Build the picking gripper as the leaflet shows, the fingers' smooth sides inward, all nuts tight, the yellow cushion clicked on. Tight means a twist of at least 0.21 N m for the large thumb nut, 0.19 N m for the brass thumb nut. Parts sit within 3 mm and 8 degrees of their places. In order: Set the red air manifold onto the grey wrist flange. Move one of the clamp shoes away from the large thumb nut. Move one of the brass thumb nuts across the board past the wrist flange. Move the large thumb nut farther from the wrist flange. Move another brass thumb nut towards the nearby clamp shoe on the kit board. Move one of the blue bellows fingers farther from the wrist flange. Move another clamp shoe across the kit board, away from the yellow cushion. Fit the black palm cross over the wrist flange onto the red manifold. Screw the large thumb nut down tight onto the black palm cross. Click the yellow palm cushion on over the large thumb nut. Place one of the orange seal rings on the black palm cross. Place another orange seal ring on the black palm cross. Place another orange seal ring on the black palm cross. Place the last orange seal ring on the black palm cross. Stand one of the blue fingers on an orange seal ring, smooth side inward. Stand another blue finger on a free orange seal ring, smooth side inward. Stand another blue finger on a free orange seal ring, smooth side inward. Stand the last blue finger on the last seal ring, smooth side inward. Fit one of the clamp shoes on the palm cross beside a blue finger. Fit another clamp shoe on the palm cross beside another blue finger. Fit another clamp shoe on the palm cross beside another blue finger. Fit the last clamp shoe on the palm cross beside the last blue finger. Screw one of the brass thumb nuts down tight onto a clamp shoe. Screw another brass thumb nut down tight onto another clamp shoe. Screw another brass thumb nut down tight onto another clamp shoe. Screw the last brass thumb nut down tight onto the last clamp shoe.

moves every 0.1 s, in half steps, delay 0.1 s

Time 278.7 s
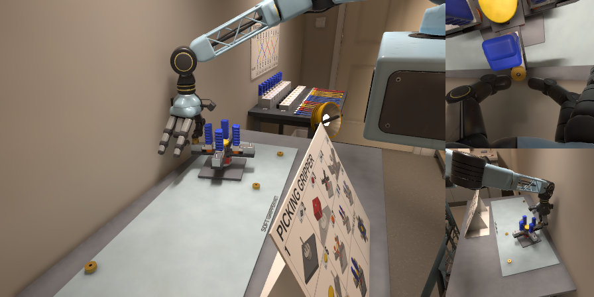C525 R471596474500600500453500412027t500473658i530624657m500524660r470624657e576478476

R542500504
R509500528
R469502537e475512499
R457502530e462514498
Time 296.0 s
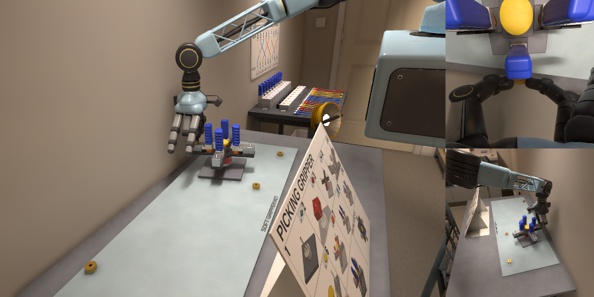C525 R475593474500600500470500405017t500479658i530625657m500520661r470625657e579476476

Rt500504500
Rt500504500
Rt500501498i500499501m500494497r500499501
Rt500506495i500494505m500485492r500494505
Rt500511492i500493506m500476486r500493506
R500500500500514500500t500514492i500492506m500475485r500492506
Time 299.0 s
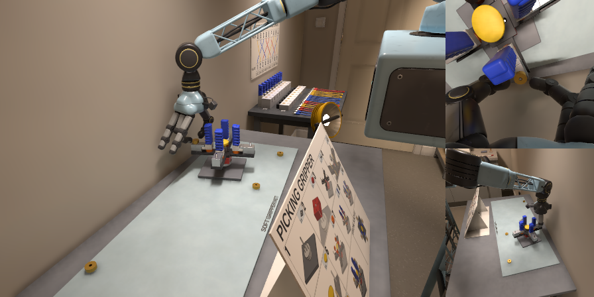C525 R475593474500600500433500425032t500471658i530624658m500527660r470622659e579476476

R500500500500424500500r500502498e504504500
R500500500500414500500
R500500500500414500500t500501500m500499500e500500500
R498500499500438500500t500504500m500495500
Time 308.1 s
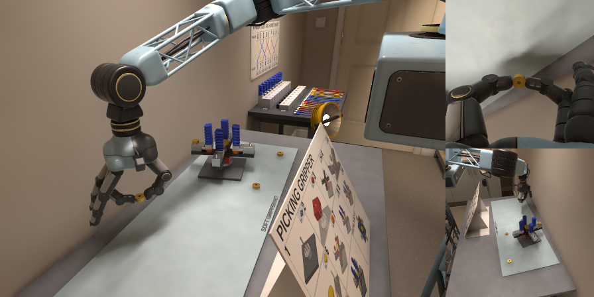C525 R449594393499600500409499459019t500476658i530603673m500519660r470601673e531484463

R574466591499528497500
R572464590499528497500e611464533
R573466588501528498500e611468529
R575474589501528498500e614472524
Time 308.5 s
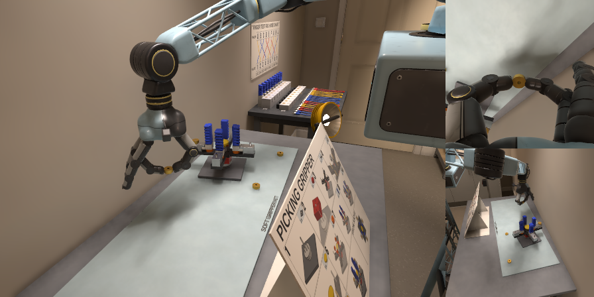C525 R464587412499600500402500478019t500476658i530603673m500519660r470601673e554476472

R574476591500528500500e607466515
R576488587498528499500e606476510
R574486586499528497500e602480505
R568494580501526498500e591486500
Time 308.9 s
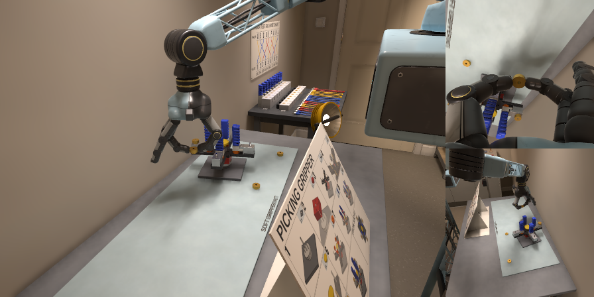C525 R480582430499600500400499498019t500476658i530603673m500519660r470601673e577471476

R557502569501522498500e575494498
R542512551500516500500e555500498
R528520535500512500500e532510498
R513514517
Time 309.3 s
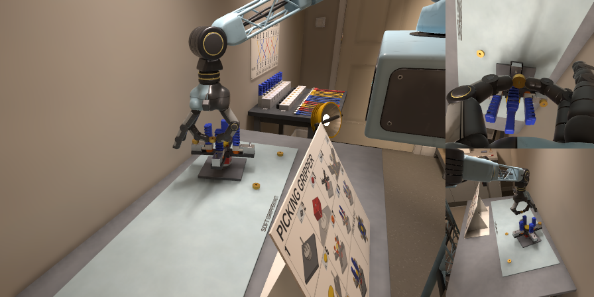C525 R492582444500600500401500514019t500476658i530603673m500519660r470601673e594470475

R504506505
hold
hold
hold
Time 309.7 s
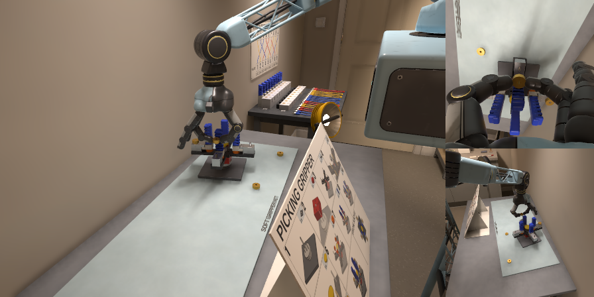C525 R494584446500600500401500517019t500476658i530603673m500519660r470601673e596470475

R498514499
R498528499
R498536499e492526502
R497534501e490528501
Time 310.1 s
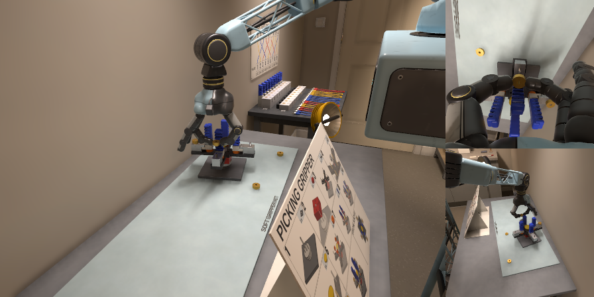C525 R494587446500600500401500517019t500476658i530603673m500519660r470601673e595472476

R500528500
R500522500500498500500
R500514500
R500514500
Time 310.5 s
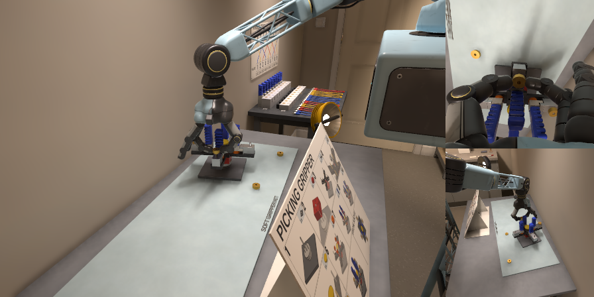C525 R493593446500600500401500516019t500476658i530603673m500519660r470601673e594476476

R500512500
R500508500
R500504500
hold
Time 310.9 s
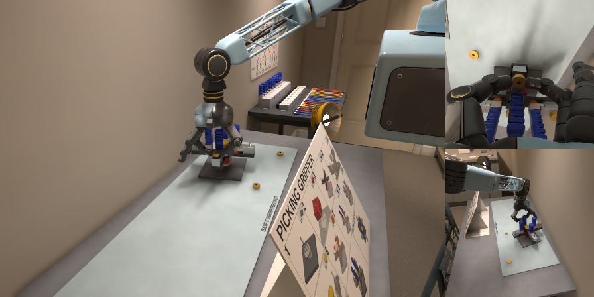C525 R493595446500600500401500516019t500476658i530603673m500519660r470601673e593477476

hold
Rt500502499m500498499
R500500500t500500501m500500501
Rt500499500m500501500
hold
Rt500498500m500501500
R500502496m500501500
R500502484t500497500m500503500e496508502
R500500472t500498500m500502500e492510502
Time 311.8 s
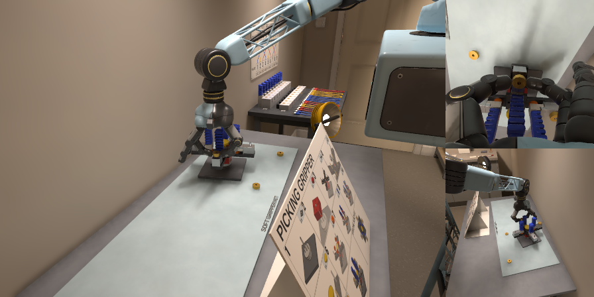C525 R493596446500600500401500516023t500474658i530603673m500521660r470601673e593477476

R508500475t500499500
R516500493t500501500i500506496m500502500r500507496
R519500527i500514491r500514492
R510500553i500515490r500514491e524496498
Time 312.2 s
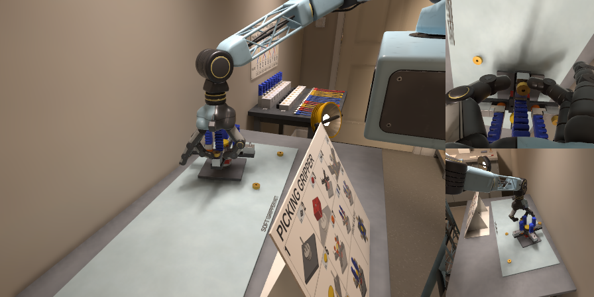C525 R495596442500600500401500516028t500473658i530606671m500524660r470605671e594478476

R493500551r500510493e507500500
R475500522m500495498e483506501
R469500477i500503497m500498499r500505496e464506502
R481500447i500504496r500506495e467508501
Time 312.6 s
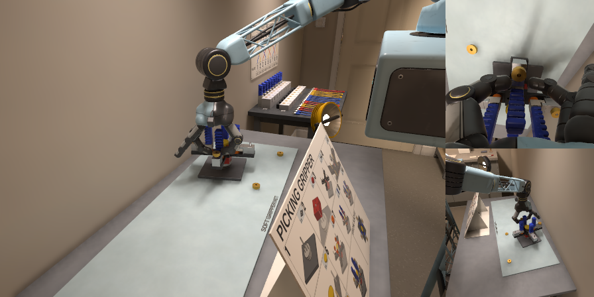C525 R493596449500600500401500516027t500474657i530618662m500524660r470617663e595478476

R508500451i500504496e493500500
R525500478e517500499
R531500523i500502498r500502499e536492498
R518500552i500502499r500502499e532496498
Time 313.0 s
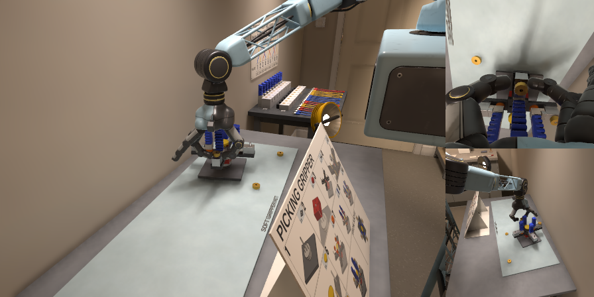C525 R495596442500600500401500516027t500473658i530622658m500524660r470622659e593478476

R494500550m500498500e503498502
R474502520m500495499e479504504
R469498477m500498500e464504502
R481498449r500501499e471508501
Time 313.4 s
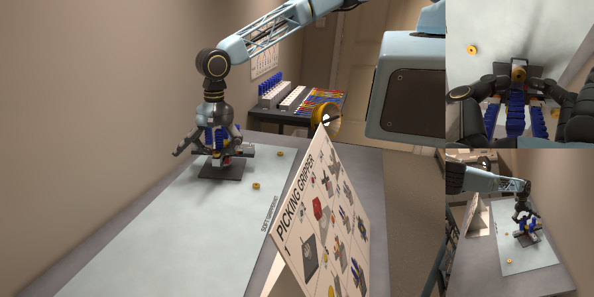C525 R493596449500600500401500516027t500474658i530624657m500524660r470624658e594478476

R508500451t500501500
R525500478i500500499m500501500
R531500523
R518500552i500502498e527494498
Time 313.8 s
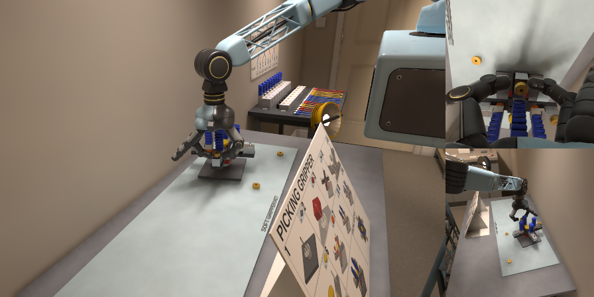C525 R495596442500600500401500516027t500473658i530623659m500524660r470623658e593478476

R494500550e508502502
R473500521m500495498e483508501
R469498477m500498499e468508502
R482500448m500499500e467504504
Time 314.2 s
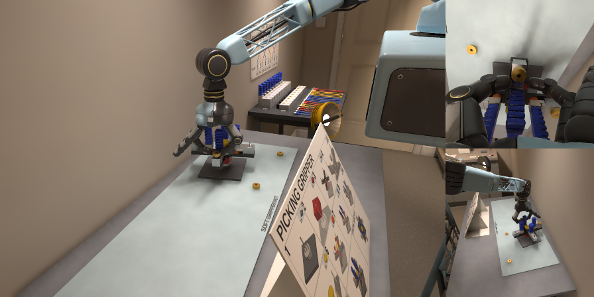C525 R493596449500600500401500516027t500474658i530623659m500524660r470623658e594477476

R508500451e492504502
R525500478
R531500523
R518500552r500502498e528496500
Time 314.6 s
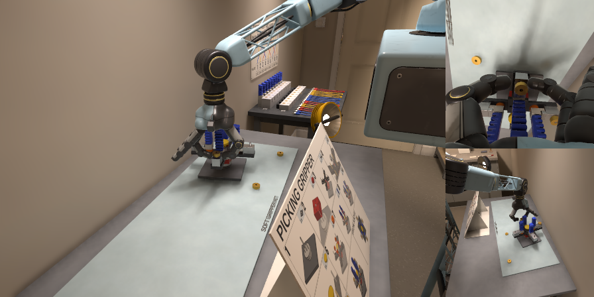C525 R495596442500600500401500516028t500473658i530623659m500524660r470623658e593478476

R492500549e507502500
R473500521m500495498
R469498477m500498499
R482500448e467504504
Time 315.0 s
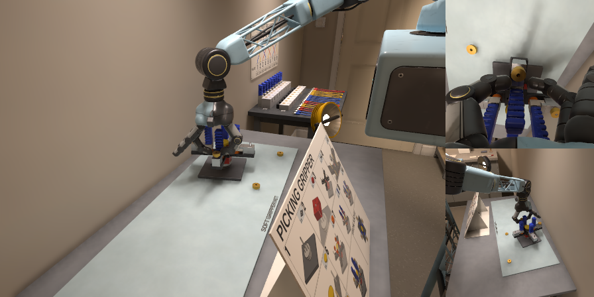C525 R493595449500600500401500516027t500474658i530623658m500524660r470623659e594477476

R508500451e497502501
R527500479t500503499e518500501
R531500523e536492498
R518500552e530494501
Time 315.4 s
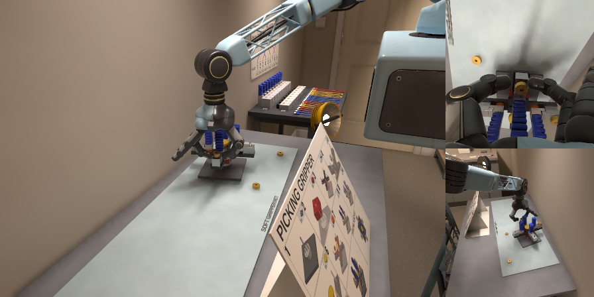C525 R495596442500600500401500516027t500473658i530623658m500524660r470623659e593477476

R492500549e503500499
R473500521e478506501
R469498477e465506505
R482500448e472506504
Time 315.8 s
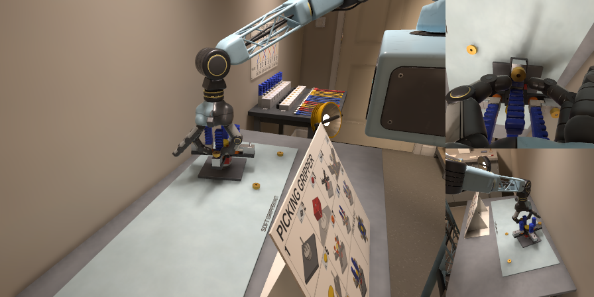C525 R493596449500600500401500516027t500474658i530623658m500524660r470623659e594477476

R508500451t500501500e493500503
R526500480e517496499
R531500523e536492498
R518498552e532494498
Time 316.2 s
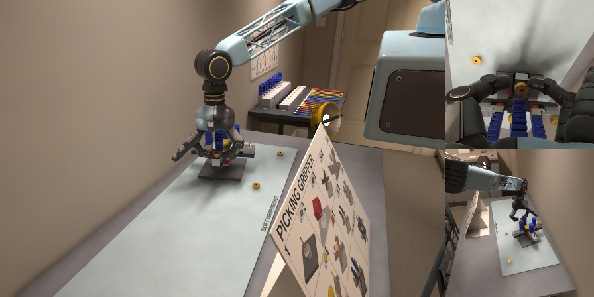C525 R495596442500600500401500516027t500473658i530623658m500524660r470623659e593477476

R492500549e503500499
R473502521e479508504
R469498477e465506505
R482498448e471506501
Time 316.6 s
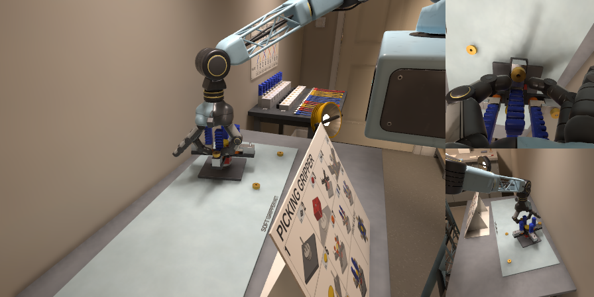C525 R493596449500600500401500516027t500474658i530623658m500524660r470623659e594477476

R508500451
R526500480
R531500523
R521500550e532492498
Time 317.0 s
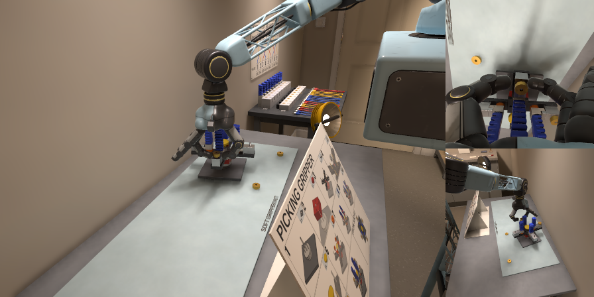C525 R495596442500600500401500516028t500473658i530623658m500524660r470623659e593477476

R510500546e520500498
hold
hold
R500498500
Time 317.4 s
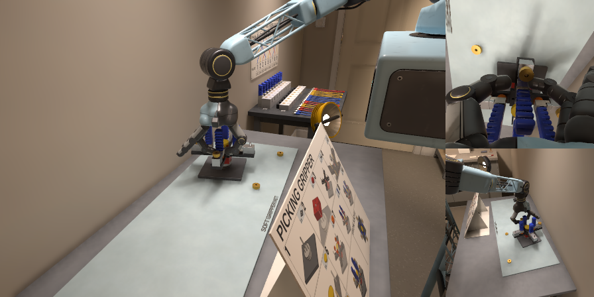C525 R497596449500600500401500516027t500474658i530623658m500524660r470623659e597476476

R497500501
R484500504
R468500499
R467500473e466508503
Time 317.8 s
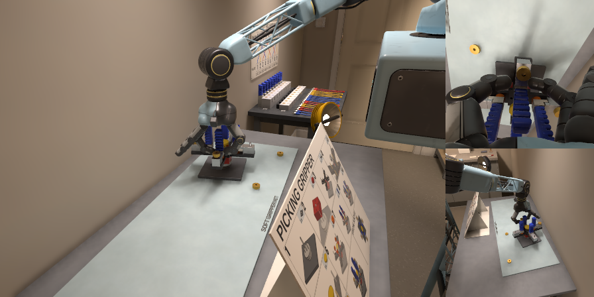C525 R495595450500600500401500516027t500474658i530623658m500524660r470623659e596476476

R484500449e472510504
R509500450e497502501
R525502478e518502501
R531498523e534496497
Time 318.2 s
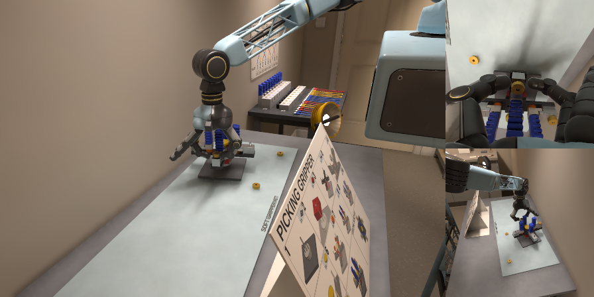C525 R493596442500600500401500516027t500473658i530623658m500524660r470623659e591477476

R519500553e532492498
R492500549e503498499
R473500521
R470500475
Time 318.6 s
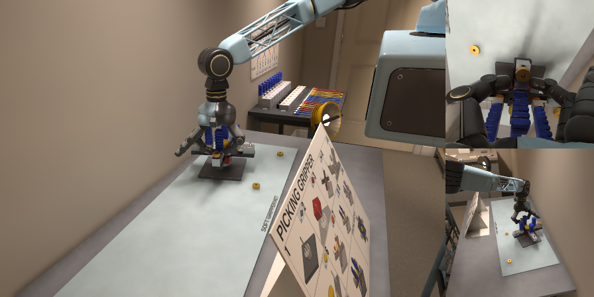C525 R494595449500600500401500516027t500474658i530623658m500524660r470623659e596476476

R482500448e471508501
R508498451
R527500479
R531500523
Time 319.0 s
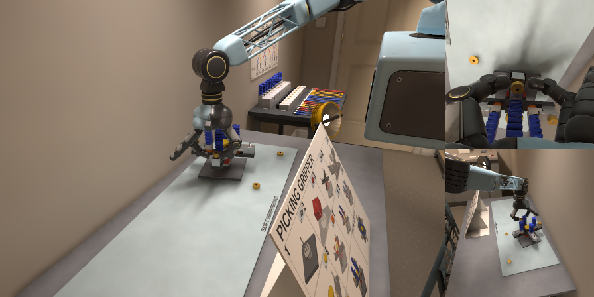C525 R493595442500600500401500516027t500473658i530623658m500524660r470623659e591478476

R519500551e530496501
R492500549e507504500
R475502522
R469500477
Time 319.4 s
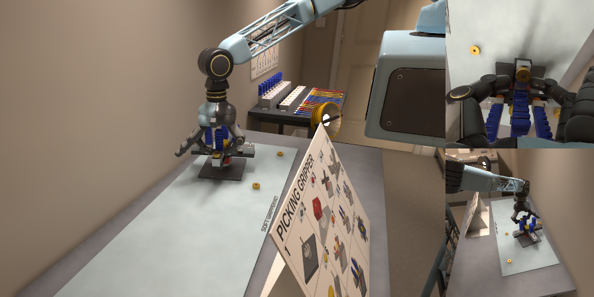C525 R495596449500600500401500516028t500474658i530623658m500525660r470623659e596476476

R482498448e467504504
R508498451e493502503
R526500480e517498499
R530500525e536492498
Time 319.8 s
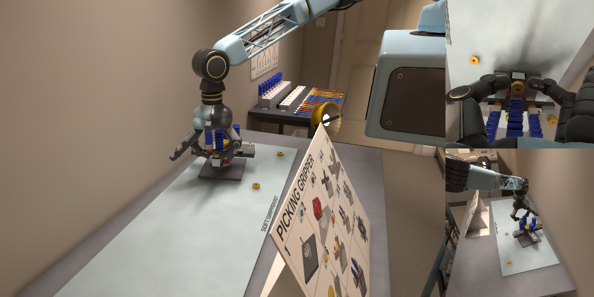C525 R493596442500600500401500516027t500473658i530623658m500524660r470623659e591477476

R518500552e532494498
R494500550e507498500
R473500521e478504501
R469498477e465510505
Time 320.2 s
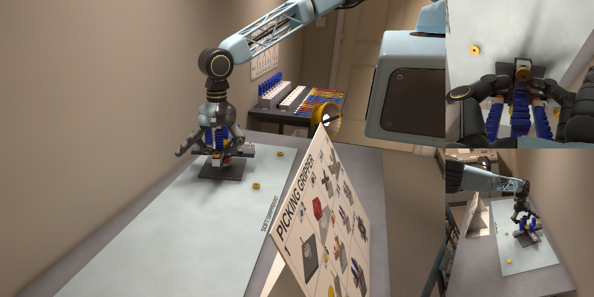C525 R495596450500600500401500516027t500474658i530623658m500524660r470623659e596476476

R483500446e471508501
R508500451e493502503
R524500479e519494500
R531500523e532496501
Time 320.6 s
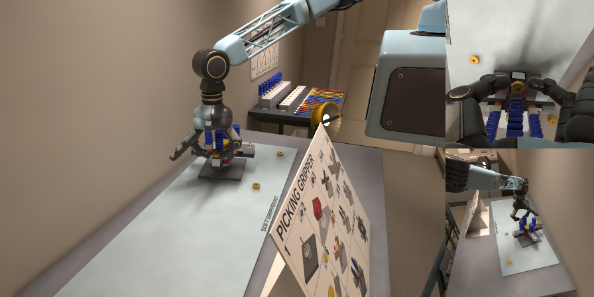C525 R493596442500600500401500516027t500473658i530623658m500524660r470623659e591477476

R518498552e532494498
R494500550e505498503
R475502522e483504501
R469500477e464506502
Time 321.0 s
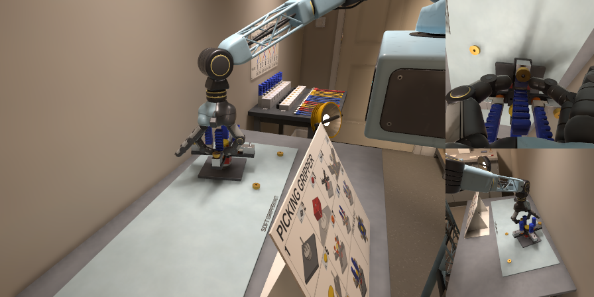C525 R495596449500600500401500516027t500474658i530623658m500524660r470623659e595476476

R481498449e467506504
R508498451e493502503
R525500478e517500499
R531500523e534494502
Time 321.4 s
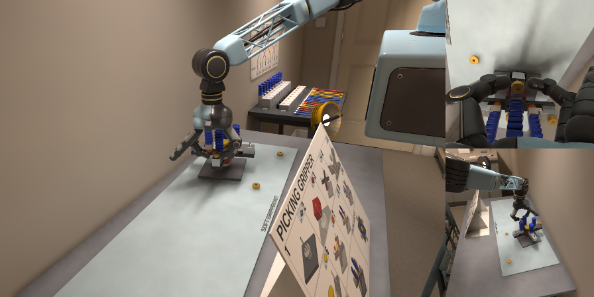C525 R493596442500600500401500516027t500473658i530623658m500524660r470623659e591477476

R518498552e532492498
R493500551e503496499
R474502524e481504505
R469500477e465510505
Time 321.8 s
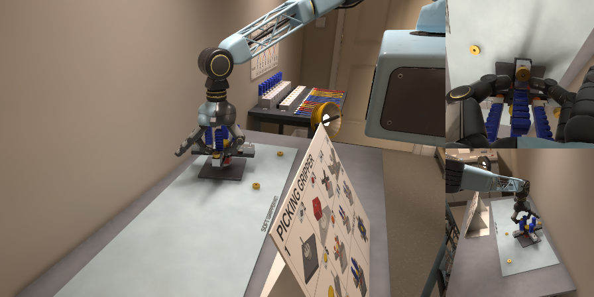C525 R495596449500600500401500516027t500474658i530623658m500525660r470623659e595476476

R482498448e471504501
R508498451e491502499
R526500480e517498499
R531500523e534494502
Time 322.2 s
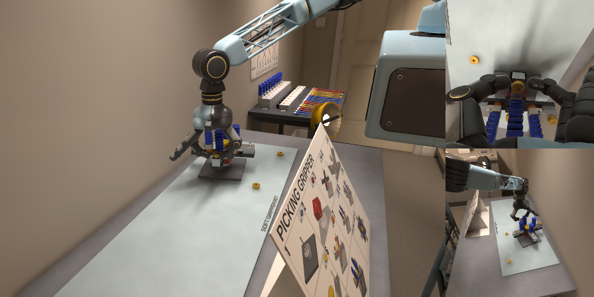C525 R493596442500600500401500516027t500473658i530623658m500524660r470623659e591477476

R518498552e532492498
R492500549e503498499
R474500524e483504501
R469500477e464506502
